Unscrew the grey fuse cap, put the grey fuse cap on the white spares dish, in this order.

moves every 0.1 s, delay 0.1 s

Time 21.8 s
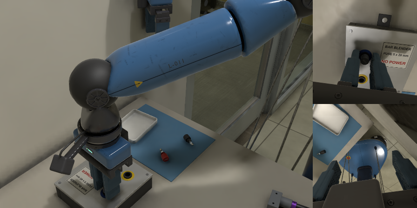C537 R499597444500600500477500597094e565561483 L477631358500600500427499569022e549540375

hold
L500500500500496500500
L500500500500477500500
L500500500500457500500
L500500500500448500500
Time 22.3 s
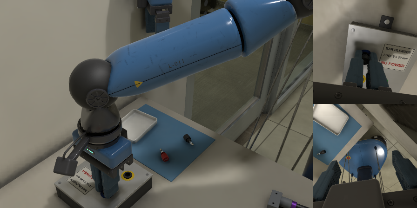C537 R499597444500600500477500597094e565561483 L477631358500600500417500556013e549540375

L500500500500447499500
L500500500500447499500
L500500500500447500500
L500500500500447500500
L501500500500447500500
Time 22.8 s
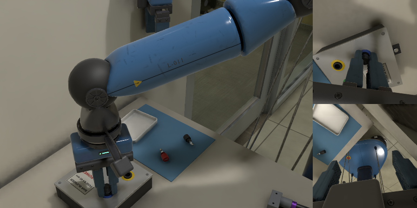C537 R499597444500600500477500597094e565561483 L477631358500600500408500460013e548540375

L501500500500446500500
L501500500500446500500
L501500500500447500500
L501500500501447500500
L501500500501447500500
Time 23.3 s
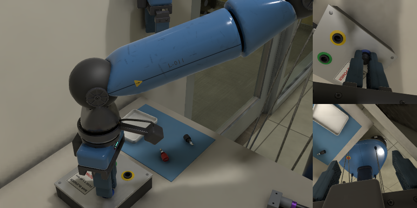C537 R499597444500600500477500597094e565561483 L477631358500600499487499401013e549540375

L501500500500447499500
L501500500500446499500
L501500500500446500500
L501500500500447500500
L501500500500447500500
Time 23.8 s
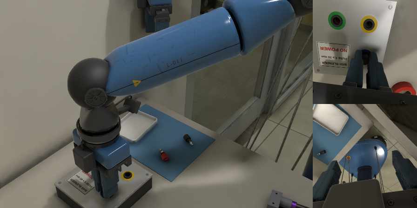C537 R499597444500600500477500597094e565561483 L477631358500600500579499438013e548540375

L500500501500447501500
L500500501500447501500
L500500500500446500500
L500500500500447500500
L500500500500447500500
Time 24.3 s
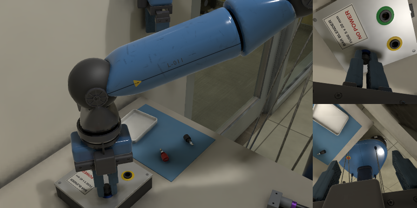C537 R499597443500600500477500597094e565561483 L477631358500600500593500536013e548539375

L500500500500446500500
L500500500500446500500
L500500500500451501510
L500500500499470500509
L500500500499490500500
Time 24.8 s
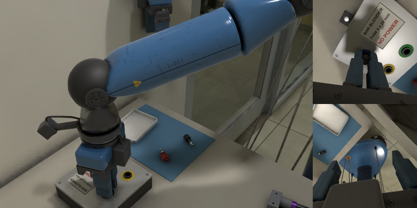C537 R499597444500600500477500597094e565561483 L477630358500600501520500598013e549540375

hold
L501501500500500500500
L500501500
hold
hold
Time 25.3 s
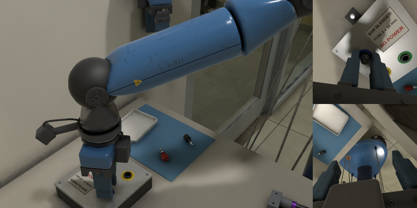C537 R499597444500600500477500597094e565561483 L477630358500600500511500599022e548540375

hold
hold
L501501500500523500500
L501501500500546500500
L500501500500553500500
L500500500500553500500
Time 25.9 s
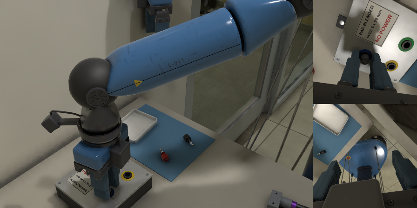C537 R499597444500600500477500597094e565561483 L477631358500600500562500579022e548540375

L500500500500553500500
L500501500500553500500
L500501500500553500500
L500501500500553500500
L501501500500554500500
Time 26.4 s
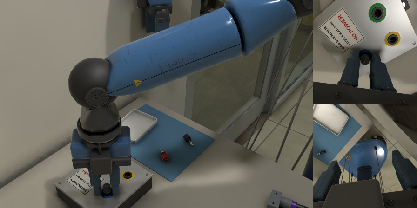C537 R499597444500600500477500597094e565561483 L477630358500600500600500498022e549540375

L500500500500554500500
L500500500500553499500
L500500500500553500500
L501501501500553500500
L501501500500553500500
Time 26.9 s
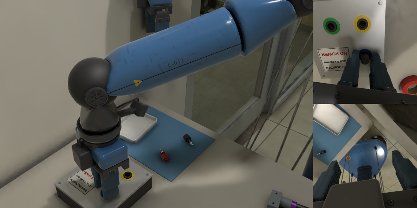C537 R499597444500600500477500597094e565561483 L477630358500600500550500413022e548540375

L500500500500553500500
L500501500500553500500
L500501500500554500500
L500500500500554500500
L500500500500553500500
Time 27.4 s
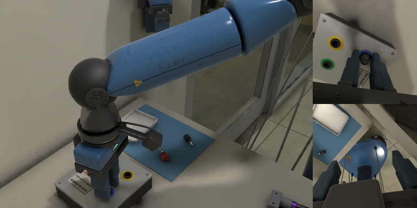C537 R499597444500600500477500597094e565561483 L477630358500600500451500413022e548540375

L500501500500553500500
L500501500500553500500
L500501500500553500500
L500501500500553500500
L500500500500553501500
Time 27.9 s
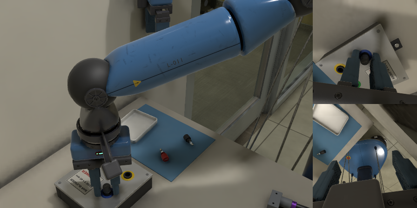C537 R499597444500600500477500597094e565561483 L477630358500600500400500496022e548540375

L500500500500554501500
L501501500500550500500
L501501500500530500500
L500501501500510500500
hold
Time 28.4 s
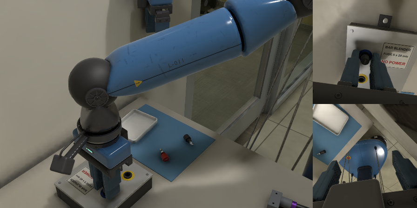C537 R499597444500600500477500597094e565561483 L477630358500600500427500568022e549540375

L500500500500500500478
hold
hold
hold
hold
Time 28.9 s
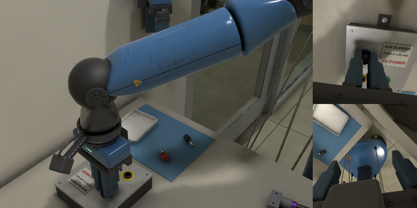C537 R499597444500600500477500597094e565561483 L477630358500600500427500569013e548540375

hold
L500501500500496500500
L500501500500477500500
L500501500500457500500
L500501500500448500500
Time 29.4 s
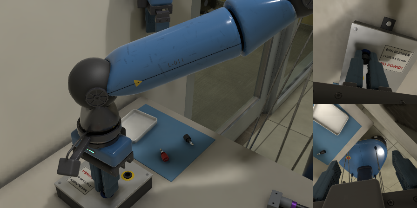C537 R499597444500600500477500597094e565561483 L477630358500600500413500548013e548540375

L500501500500447500500
L500500500500447500500
L500500500500447500500
L500500500500447500500
L500500500500446500500
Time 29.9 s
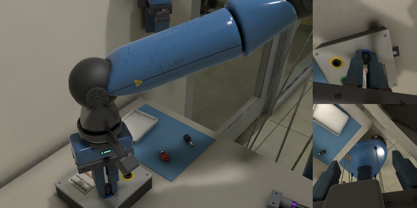C537 R499597444500600500477500597094e565561483 L477630358500600500413500451013e549540375

L500500500500446500500
L500500500500447500500
L500500500500447500500
L501500500500447500500
L501499500500447500500
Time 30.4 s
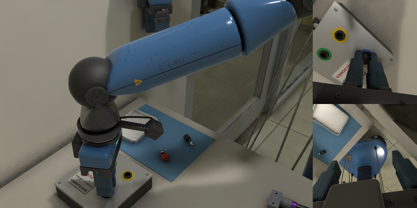C537 R499597444500600500477500597094e565561483 L477630358500600500498500400013e549540375

L501499500500446500500
L501499500500446500500
L500499500500447500500
L500499500501447500500
L500499500500447500500
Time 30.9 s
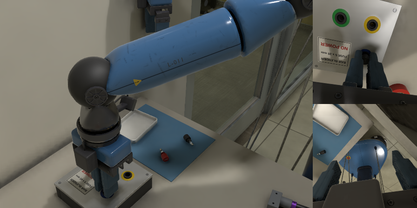C537 R499597444500600500477500597094e565561483 L477630358500600500584500446013e549540375

L500499500500447500500
L500499500500446500500
L500499500500446500500
L500498500500447500500
L500498500500447500500
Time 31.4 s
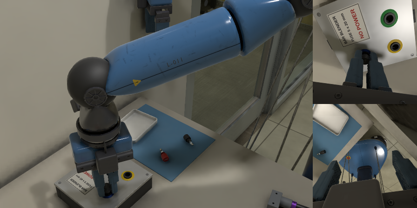C537 R499597444500600500477500597094e565561483 L477630358501600500589499545013e548540375

L500498500500447500500
L500498500499446500500
L500498500499450500500
L500500500500470501500
L501501500500490501500
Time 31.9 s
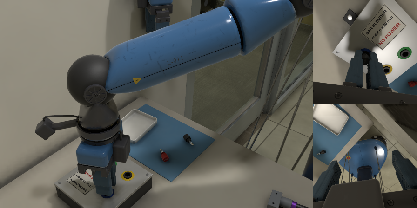C537 R499597444500600500477500597094e565561483 L477629358500600500515500599013e548540375

hold
hold
L500496501
L500490501
L501486501500500501500
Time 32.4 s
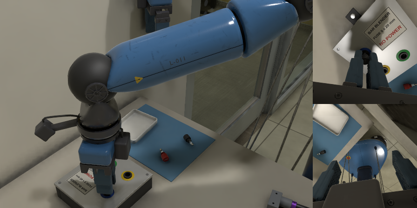C537 R499597444500600500477500597094e565561483 L477627358499600500511500599013e551542375

L502483502501501503500
L502482509502502507500
L504483517503503511500
L506488526503503514500
L507494533504504517500
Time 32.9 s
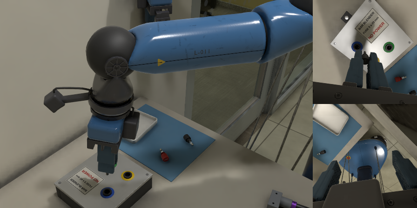C537 R499597444500600500477500597094e565561483 L478618365483599504515499599013e566553380

L507499537504504518500
L507502539504504518500
L507506541504504518500
L507509541505504518500
L507512542505504518500
